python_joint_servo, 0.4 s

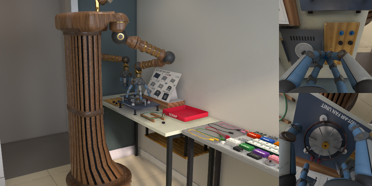R joints 27 69 -116 115 60 -78 31, 459 8 138, 0 0 -100, 42 91 0, 195, tips 0 -109 179, 110 0 179, 0 110 179, -110 0 179. L joints 72 65 -110 115 59 -84 88, 542 321 163, 0 0 -100, -78 -63 0, 10, tips 0 15 179, 14 0 179, 0 -15 179, -16 0 179. Torso joints 551. Base. Camera -1232 -2185 789, 60 77 -22, 79 -61 0
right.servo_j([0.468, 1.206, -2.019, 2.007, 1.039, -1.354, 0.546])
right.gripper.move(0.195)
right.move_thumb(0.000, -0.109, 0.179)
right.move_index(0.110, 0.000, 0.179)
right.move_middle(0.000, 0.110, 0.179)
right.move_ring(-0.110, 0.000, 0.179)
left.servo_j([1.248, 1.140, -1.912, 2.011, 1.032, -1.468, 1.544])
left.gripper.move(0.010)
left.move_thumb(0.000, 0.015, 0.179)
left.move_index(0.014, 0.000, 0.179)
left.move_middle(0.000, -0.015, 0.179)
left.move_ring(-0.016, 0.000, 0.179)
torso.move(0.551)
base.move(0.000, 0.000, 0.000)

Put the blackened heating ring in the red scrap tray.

right.servo_j([0.473, 1.165, -2.056, 1.965, 0.989, -1.321, 0.540])
right.move_thumb(0.000, -0.110, 0.179)
left.gripper.move(0.000)
left.move_thumb(-0.001, 0.006, 0.174)
left.move_index(-0.002, 0.000, 0.170)
left.move_middle(0.000, 0.002, 0.169)
left.move_ring(0.002, 0.000, 0.168)
